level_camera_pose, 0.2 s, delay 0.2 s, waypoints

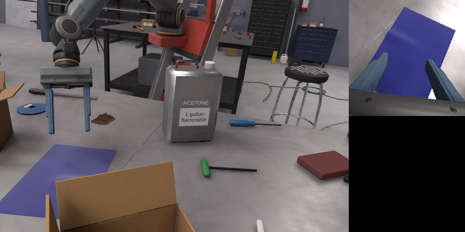R -254 335 638, 17 82 -54, -96 2 -28, 78. Camera 1227, 3 40 92, 100 -8 0
R437584409517582446404502472078

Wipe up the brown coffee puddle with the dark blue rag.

R436586405514584447403500475078
